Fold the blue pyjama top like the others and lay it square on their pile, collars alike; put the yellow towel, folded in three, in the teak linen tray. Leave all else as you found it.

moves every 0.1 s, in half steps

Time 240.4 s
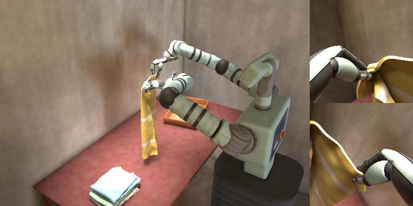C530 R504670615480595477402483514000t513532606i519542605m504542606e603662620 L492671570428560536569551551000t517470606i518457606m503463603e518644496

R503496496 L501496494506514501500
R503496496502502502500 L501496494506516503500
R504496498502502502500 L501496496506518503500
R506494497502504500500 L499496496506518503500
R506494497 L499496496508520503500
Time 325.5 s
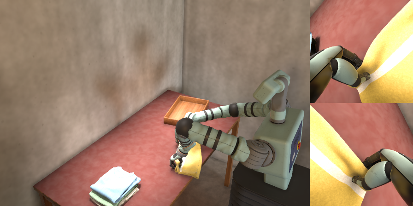C530 R546790605525597494406526522007t514530603i517549605m504550605e629736621 L534790553525597493593475475007t513468603i517450604m503447604e537685502

R506486499 L504484498i500512496
R506478497500500498500t501519492m500494497 L504476498
R508470497 L506470497500500498500t501483493
R508464497500500498500m500494497 L506466497m500506498
R508462497499500496500 L506464497498502496500
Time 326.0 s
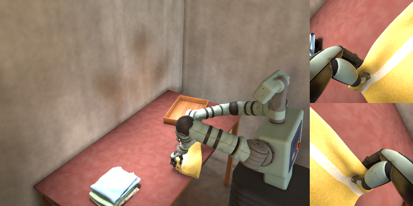C530 R547784605526596494406527522006t515530604i519549605m504549604e629733623 L535784552526596493593473475007t514468603i518450604m503448604e537680499

R508460497499500496500 L504460498
R508456497499500496500 L502456498499502496500m501506498
R508452499499500496500 L502452500499502496500i499512496
R506450501499500496500i498488495 L502452500498502496500
R506448501497502494500 L502450502498502496500t501482493m500506498
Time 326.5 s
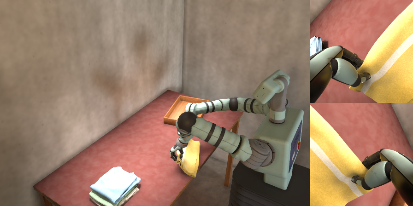C530 R549772605530595493407531522006t514530604i518549605m503549604e629727625 L536772552529595491591469473007t514469603i518450605m504448605e539672495

R506444501 L501446504499504494500i499512495
R506444503499504496500 L497444504499506494500m500507497
R506444503499506494500 L495444505498506496500t501481492i499513495
R506444503499506494500 L495444507498506496500
R509446505499506494500 L495446511497508494500
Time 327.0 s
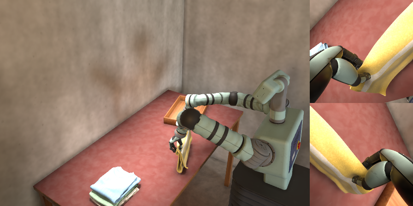C530 R550758606534594491410535525006t513530604i517549605m503549604e627717627 L534758554533594489588465469006t514469604i517451605m504449605e541665490

R509448505497506494500 L493448511497508494500
R507450505498508496500 L491450509498508496500
R504452503499508496500 L491452509499508496500
R504454503499508496500 L493456509499508496500
R506460503499506496500 L493462509498506496500m500506498
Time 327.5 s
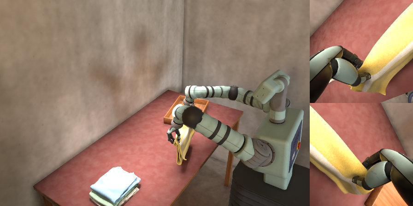C530 R551746607537592487413539530006t513530604i517549604m503549604e626708627 L532746556536592485585461464006t514469604i517451605m504449604e542661487

R506466503499506496500 L495466509498506498500
R504476503 L499476504
L500488500
R502496498
Ri500488495
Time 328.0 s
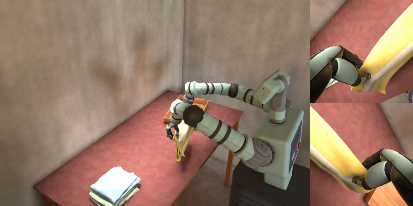C530 R552740608538591486415541533006t513530604i517549604m503549604e626704627 L531740558536591482583460461006t514469604i517451605m503450605e543660488

hold
hold
hold
hold
hold
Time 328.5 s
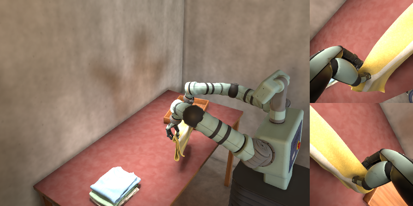C530 R552740608538591486415541533006t513530604i518548604m503549604e626704627 L531740558536591482583460461006t514469604i517451605m503450605e543660488

hold
hold
B501496500
B504488500
R504498503498500500500 B506480500
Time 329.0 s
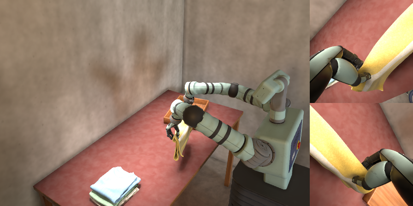C530 R552740609538591486415541533006t513530604i518548604m503549604e626704630 L531740559537591483583460461006t514469604i517451605m503450605e544660490

B508473500
B510465500
B512458500
B514452500
R504496499 B516446499
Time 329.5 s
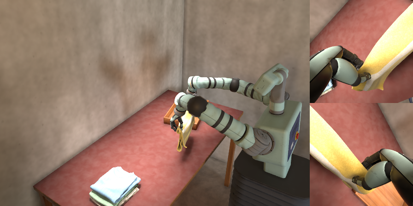C530 R560740630538591485415541533006t513530604i518548604m503549604e634705650 L539740580536591483583460461006t514469604i517451605m503450605e551660510

B517442499
B518439500
B519436500
B520434500
B520434500
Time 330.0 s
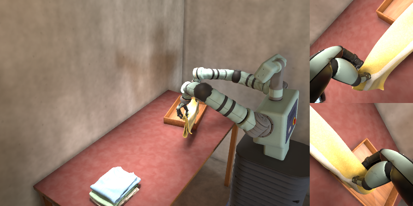C530 R571740660538591485415541533006t513530604i518548604m503549604e646705683 L549740610536591482583460461006t514469604i517451605m503450605e563660544

B519434499
B518436499
B518439500
B517443500
B515447500
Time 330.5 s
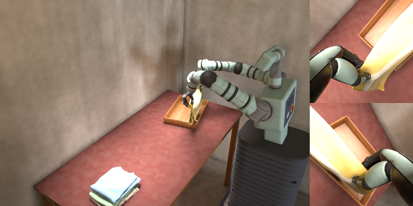C530 R585740698538591485415541533006t513530604i518548604m503549604e658704717 L563740649536591482583460461006t514469604i517451605m503450605e575660578

B514452500
B512459500
B510466500
L499498492502500498500 B508473500
B506481500
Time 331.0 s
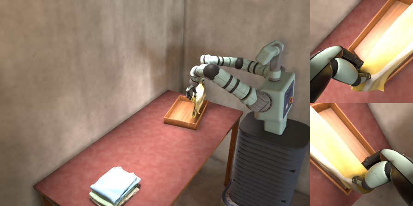C530 R592740718538591485415541533006t513530604i518548604m503549604e666704738 L571740669536591482583459461006t514469604i517451605m503450605e583660598

B503489499
hold
hold
hold
hold
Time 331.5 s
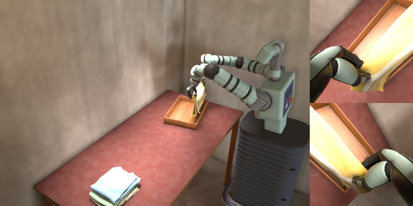C530 R593740721538591485415541533006t513530604i518548604m503549604e667704741 L572740672537591483582459461006t514469604i517451605m503450605e584661602

hold
hold
hold
hold
hold
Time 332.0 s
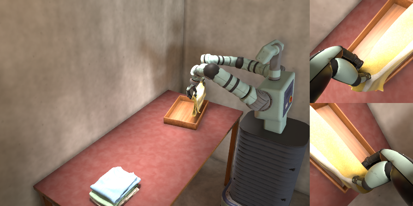C530 R593740722538591485415541533006t513530604i518548604m503549604e667705741 L572740672537591483582459461006t514469604i517451605m503450605e584661602

R498504498 L498504498
R494512501 L494512501
R494516501 L490516501500502500500
R494518501 L490518501
R494520501 L494522499
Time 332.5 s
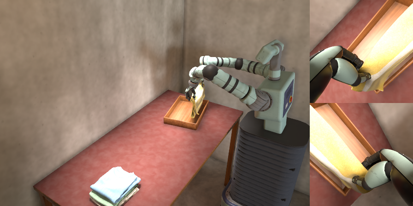C530 R591744722538591485415541533006t513530604i518548604m503549604e666707740 L569744673537591482582459460006t514469604i517451605m503450605e582663603

R494524499 L494524499
R498526498 L496526501500502502500
R500528500 L500530498
R504532498500502500500 L506532497500500498500
R510534497500502498500 L507534495499500496500
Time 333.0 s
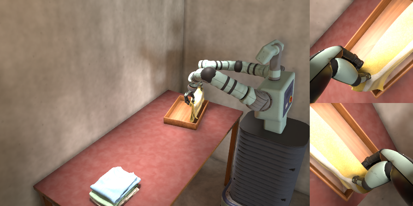C530 R590753722538591485415541534006t513530604i518548604m503549604e666712739 L569753672537591482582459460006t514469604i517451605m503450605e580668605

R511536494499500496500 L509534495499500496500
R507534495499500496500 L510534497498500496500
R504532498 L504532499
R498528502 L498530500
R491526505 L490526503t501480492
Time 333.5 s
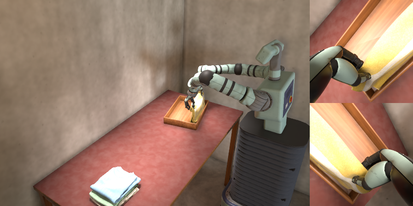C530 R591762721540590484416543534006t513530604i518548604m503549604e666717738 L569762672539590481581456460006t514469604i517451605m503450605e578673607

R483524508 L483524506
R477520511 L477520511m501506498
R475518511 L473518512
R475514511500500500500 L473516512i500513495
R475512511 L473512512
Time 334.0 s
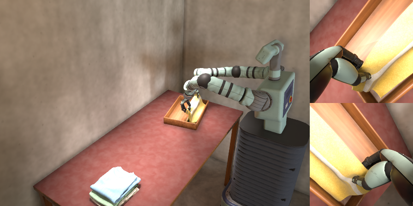C530 R584769725541590484417544533006t513530604i518548604m503549604e660720732 L562769675540590480580456460006t515469604i517451605m504450605e577680611

R475510511 L475510511m500507497
R479506509 L481506510t500479491
R490502503 L491502505
R500498500 L498498500
Li498513495
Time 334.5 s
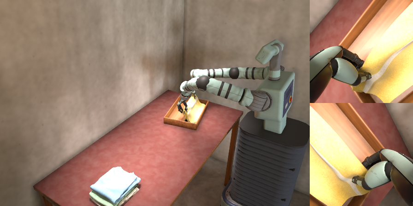C530 R579772727541590484417544533006t513530604i518548604m503549604e656719727 L557772677539590481580456460006t515469604i519451605m504450605e577684613

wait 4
R504496499
hold
hold
hold
R502502500500500502500 L500502500
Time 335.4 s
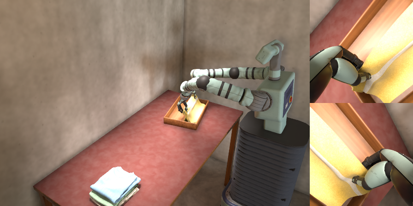C530 R579772727541590484417544534006t513530604i518548604m503549604e656719727 L557772677539590481581456460006t514469604i517451605m504450605e577684613

R498506502 L496508502500500502500
R496510502500500502500 L494512503502500504500
R494512503502500504500 L494514503502500504500
R494516503503500506500 L494516503502500504500
R494518503503500506500 L492516503503500506500
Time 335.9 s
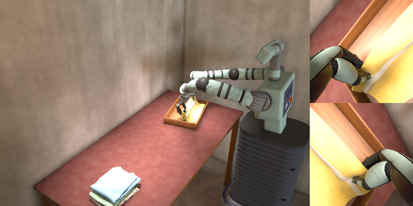C530 R577776728538591485415541534006t513530604i518548604m503549604e655721725 L555776678536591482582459459006t514469604i517451605m504450605e576687615

R493520505503500508500 L492520503503500508500
R492520503503500508500 L492522503503500508500
R494520503503500508500 L493520505505500507500
R494520503503500508500 L492520503505500507500
R494520503503500508500 L494520503503500506500i500514494
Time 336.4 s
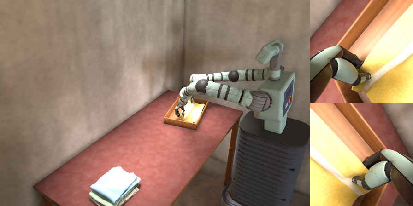C530 R574782729532594487413535535006t513530604i518549605m503549604e654724723 L552783680531594485584466458006t514469604i517451605m504450605e576691616

R496518502503500508500 L494518503503500506500
R498514502503500508500 L496516502503500508500
R498512500503500506500 L496512501503500508500
L500504500502500504500
hold
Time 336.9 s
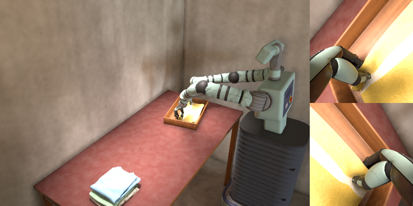C530 R572787730528595489411530535006t513531603i518549605m503549604e654726722 L550787681526596487586471458006t515469604i517451605m504450605e577694618

R504498499500500502500
hold
L502498500
hold
hold
R498498500503500506500t501516494i499490496m500496498 L496498501503500506500t500483493i499511495m500505497
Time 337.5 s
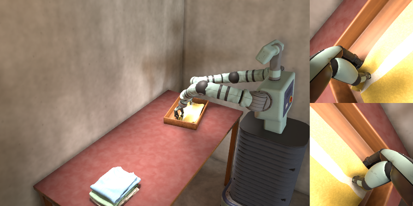C530 R572787730527596489411529535006t513531603i518549605m503549604e655726722 L550787681526596487586471458006t515469604i517451605m504450605e577694618

R494496503505500509500t500501499i500502500m500506500 L490496503505500509500t499498498i500499499m500495499
R493496505506500511500t500485501i500516501m500516501 L491496505506500511500t498516500i500485500m500487500
R491496505504500512500t500479501i500519500 L491498505506500511500t498523501i501481500m500482500e506498511
R491496505504500512500t500477501i500519500m500517500 L490498503506500511500t498524501i501481500m500484500
R493496505506500511500t500481500i500510500m500509500 L490496503506500511500t499520500i500490500m500491500
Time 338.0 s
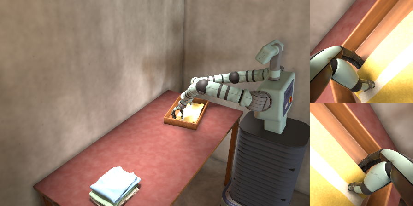C530 R568787732517598493409518537045t513511605i518569605m503568605e656727724 L546787682516598492588482457046t512489605i518431605m503431605e577693619

R498496500503500508500t499486499i500503500m500505500 Lt500513499i500497500m500497500
R502496498 L500494500t500508498i500501500
R500492500500500502500 L500490500500500502500t500498500
R498486502502500504500t500499500 L496486501502500504500t500494500
R496480502503500506500t500503500 L494482503503500506500t500493501
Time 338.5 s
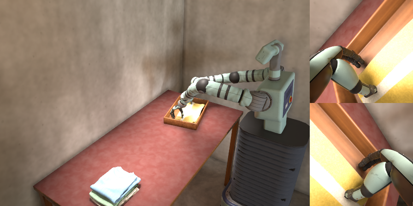C530 R567785733513599495408514537057t512501604i518570605m503570605e657727724 L545785683512599494589486456052t512494604i518430605m503430605e577692619

R496476502503500506500t500507501 L494478503503500506500
R498470502501500506500t500507501 L498472500502500504500
R500466500501500504500 L500466500502500504500
R502460500t500503500 L502460500500500502500
R504456498 L504456498
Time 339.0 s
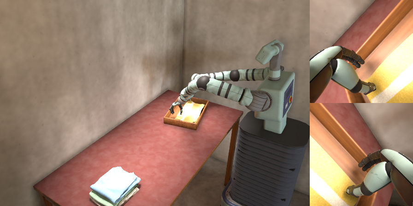C530 R566777733509599496408510537049t513508605i518570605m503570605e657725727 L544777683509599496589490456049t512491604i518430605m503430605e578686618

R508454497 L506454497
R510452497 L508452497
R510450497 L508450497
R509452495 L509454495
R509458495 L509458495
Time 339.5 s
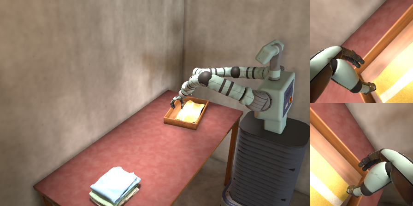C530 R567765733509599496408510537049t513509604i518570605m503570605e659720731 L545765683509599496589490456049t512491604i518430605m503430605e579678614

R509466495e501480506 L510466497
R508478497 L506480497
L504490498
hold
hold
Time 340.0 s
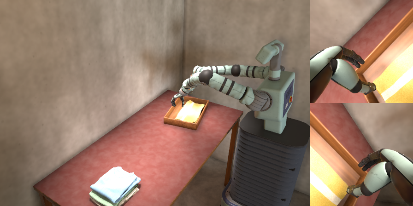C530 R568761732510599496408510537049t513509604i518570605m503570605e660717733 L546761682509599495589489456049t512491604i518430605m503430605e580675613

R526512495497500492500 L506486481
R547526488494500487500 L510474464
R553528487494500485500 L513470458
R549526490494500485500 L511468458e494486456
R543526490494500485500 L509470461e492492455
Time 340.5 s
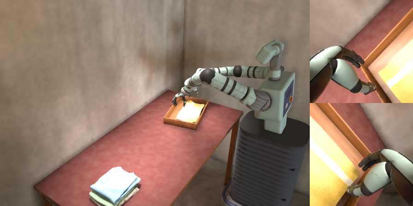C530 R580769730521597492410523536049t513509604i518570605m503570605e665720737 L548755673509600496589490456049t512491604i518430605m503430605e579669604

R537526491494500487500 L509472463
R533524494494502489500 L509472463
R530524496495502491500 L510474464
R522520497497500492500 L510474468e500496466
R516518498497500494500 L508476471e497502462
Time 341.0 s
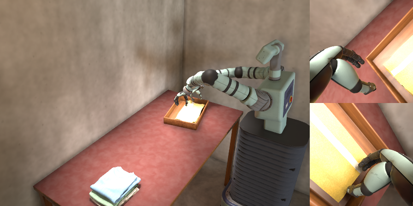C530 R587776729530594488413533536049t513509604i518570605m503570605e668723738 L550748664509599496589490456049t512491604i518430605m503430605e580665592

R510518497 L506480471e498502468
R506516497500500498500 L507480475
R502518500 L508482481
R497516504 L506486485
R493514505 L505490489
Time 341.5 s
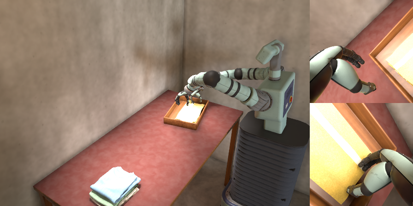C530 R587781729532594487413534536049t513509604i518570605m503570605e667726737 L551744658509599496589490456049t512491604i518430605m503430605e580664584

R493510505 L503494492
R493504507
R491500505
R489498506
R487498508
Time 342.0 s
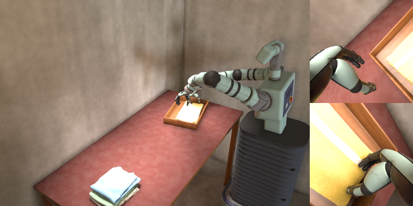C530 R583783731532594487413534536049t513509604i518569605m503570605e664727734 L551744658509599495589489456049t512491604i518430605m503430605e580664583

R485498510
R483496508
R481496509
R483496508 L504496499
R485496508
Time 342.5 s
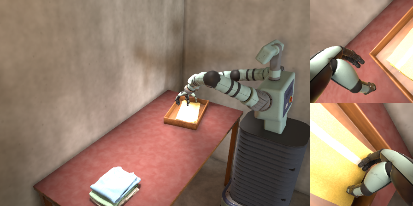C530 R578783733532594487413535536048t513509604i518569605m503570605e659725728 L551744658509599495589489456049t512491604i518430605m503430605e581664583

R485496508
R485498506 L502496500
R489496506
R490492503
R494488503
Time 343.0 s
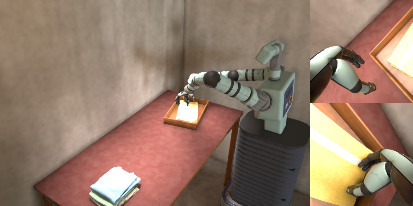C530 R574783735532594487413534536048t513509604i518569605m503570605e653723721 L551744658509599495589489456049t512491604i518430605m503430605e581664583

R496476501
R496466501
R500458498
R502454498
R506454497501500504500
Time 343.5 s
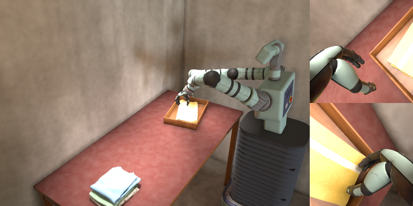C530 R571774735532594487413534536049t513509604i518570605m503570605e651718720 L551744657510599495589489456049t512491604i518430605m503430605e581664583

R512452496503500508500
R517448494506500511500
R521446491506500513500
R525442489506500515500e541486549
R525444489504500516500e540484543
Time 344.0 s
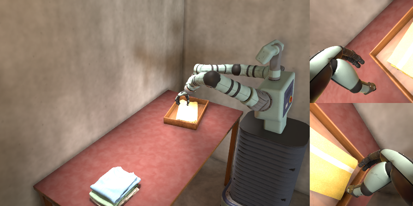C530 R575761734520598493410522537049t513509604i518570605m503570605e661716734 L551744658510599495589489456049t512491604i518430605m503430605e581664583

R517466494501500510500e523490523
R508488497501500504500
hold
hold
R500506498500496502500t500503500i500497500m500497500 L510514513500496502500t500497500i500503500m500503500
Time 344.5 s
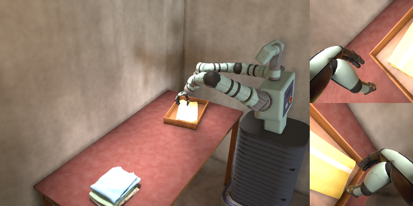C530 R576757733516599494409517537049t513509604i518570605m503570605e665715738 L551744658510599495589489456049t512491604i518430605m503430605e581664583

R500514498503492506500t500505500i500495500m500495500 L519532526502492504500t500495500i500505500m500505500
R500522498503490508500m500495500 L524544533502490504500i500505500m500505500
R500526498503490508500t500505500i500495500m500495500 L527548537502488504500t500496500i500505500m500505500
R498530496503490508500t500504500i500495500m500495500 L527554537503488506500t500496500i500505500m500505500
R497532494503488510500t500504500m500496500 L527556537503488506500t500496500m500504500
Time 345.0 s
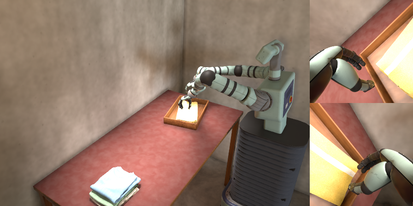C530 R575764732510599497405510530036t513515604i518563605m503564606e667720738 L557757667506600498593494465037t513486604i518437605m504436605e578669597

R499536494501488510500t500502500m500499500 L527558537503488506500t500499500i500501500m500501500
R499536496501488508500t501510498i500493499m500496499 L525558535503488506500t501494499i500504499m500502499
R500534498503490508500t500501500i500499500m500499500 L522554529501490504500t500499500i500501500m500501500
R500536498501492506500t500507499i500495499m500496499 L517550524501492504500t500495500i500503500m500502500
R499534496501494504500t499497501i500503500m500501500 L512546515502494502500t501490498i500507499m500504499
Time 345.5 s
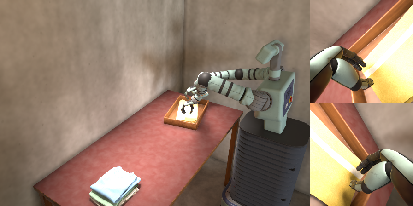C530 R574775732503600499402503520026t513520604i518558605m503560605e669727738 L562773676502600499597498475029t513482604i518440605m504439605e578680614

R502532498501496504500 L507544507502494502500t500501500i500499500m500500501
R502530498500496502500 L504538501t500503500m500499500
R502528498 L502532500500498500500
R502524498500498500500 L502524498500498500500m500499500
R502522498 L502520498
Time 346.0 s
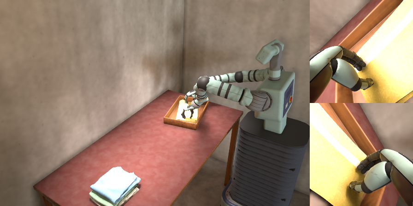C530 R574784732502600500401502516030t513518605i518560605m503561605e669732736 L563785677502600499598498479029t513482604i518440605m504439605e578688619

R504518499 L502516500
R504512498 L502512498
R502506498 L502504498
hold
R506498497500502500500i500500501 L500500498500502500500
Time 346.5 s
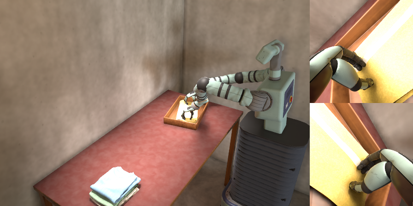C530 R574787731501600500401501517030t512518605i518560605m503561605e669734735 L563787677501600499598499478030t513482604i518439605m504439605e578690619

R509498495500504500500 L498500498500504500500
R511498493500506500500 L496498497500506500500
R511498491500508500500 L496498497500508500500
R513500490500510500500 L494498497500510500500i500499501
R515500490502512500500t501499500m500499501 L494498497500512500500t499500501
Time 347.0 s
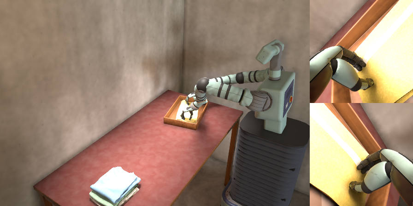C530 R576787730501600500403501524030t512518605i518561606m503561605e672735736 L561787677501600499596499471029t513482604i518440605m504440605e577690618

R515498490500512498500 L493498495500512500500m500498501
R517498490500512498500i500499499 L493500495500512500500
R517498490500512500500 L493500495500510500500
R515500490500510500500 L493498495500510500500i500498500
R513500490500510498500 L494500497500510500500
